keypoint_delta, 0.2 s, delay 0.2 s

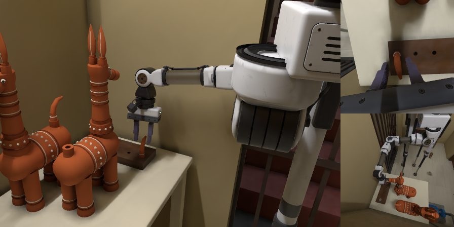R -74 529 920, -4 99 -15, -97 -1 23, 38. Base. Camera 630, 2 42 91, 100 -5 0

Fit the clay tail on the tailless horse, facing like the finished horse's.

R498544492 B500500500
